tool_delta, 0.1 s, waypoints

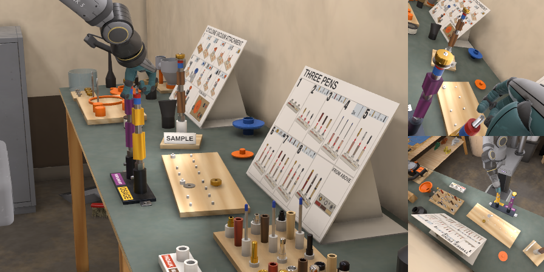R -147 331 1458, -17 97 18, 65 -3 76, 24, tips 13 14 91, 13 65 92, 6 36 62. Base. Camera 1339, 0 28 96, 100 1 0

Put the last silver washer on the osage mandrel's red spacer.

R503500486500500501501t500500500i501500500m500500500 B500500500
